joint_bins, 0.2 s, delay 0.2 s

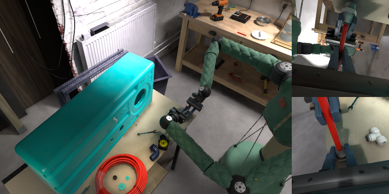R joints 82 61 -101 129 -156 33 62, 709 -142 38, 66 56 -50, 65 -76 0, 22. L joints 69 20 -70 80 143 -87 98, 727 -125 114, -74 -62 -25, 64 -77 0, 11. Torso joints 532. Camera 1086 730 1209, -7 -67 -74, -100 8 2

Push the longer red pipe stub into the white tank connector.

128 128 128 128 128 128 128 1 134 129 123 135 115 132 133 0 128
